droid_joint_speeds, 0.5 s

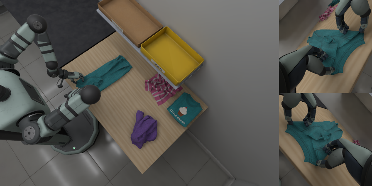R joints 109 8 37 140 38 60 11, 344 -64 853, 1 16 -99, 97 23 4, 36, tips 12 15 104, 18 64 105, 3 64 105, -11 64 102. L joints 112 10 33 140 27 60 -1, 348 67 855, 1 -15 -99, -96 26 -5, 36, tips 13 -15 105, 17 -64 105, 3 -64 105, -11 -64 103. Torso joints 752. Base. Camera 360 -531 1963, 24 22 -95, 78 -63 6

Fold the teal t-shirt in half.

[-0.05, 0.01, -0.02, -0.03, -0.06, 0.04, -0.08, 0.55, 0.000, 0.000, 0.000, 0.000, 0.000, 0.000, 0.000, 0.000, 0.000, 0.000, 0.000, 0.000, -0.05, 0.03, -0.03, -0.03, -0.08, 0.03, -0.11, 0.56, 0.000, 0.000, 0.000, 0.000, 0.000, 0.000, 0.000, 0.000, 0.000, 0.000, 0.000, 0.000, 0.000, 0.000, 0.000, 0.000]
